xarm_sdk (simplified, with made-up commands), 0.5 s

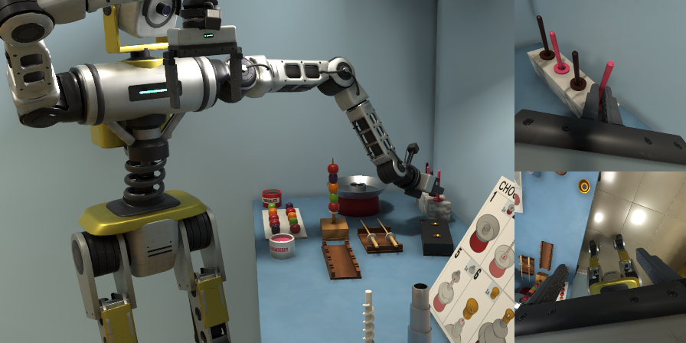R 342 0 458, 0 0 -100, 0 -100 0, 110. L 159 805 92, -3 90 -44, 100 4 0, 7. Base. Camera 1277 -470 586, -83 50 -25, 53 85 -5
right.set_servo_cartesian([341.8, 0.1, 457.8, -179.9, 0.0, -0.1])
right.set_gripper_position(850)
left.set_servo_cartesian([159.3, 805.0, 91.6, 179.9, -63.8, 92.2])
left.set_gripper_position(56)
base.move(0.0, 0.0, 0.0)

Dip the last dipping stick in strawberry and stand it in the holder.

right.set_servo_cartesian([341.8, 0.4, 457.8, -180.0, 0.0, -0.1])
left.set_servo_cartesian([159.6, 805.2, 78.5, 180.1, -63.8, 92.0])
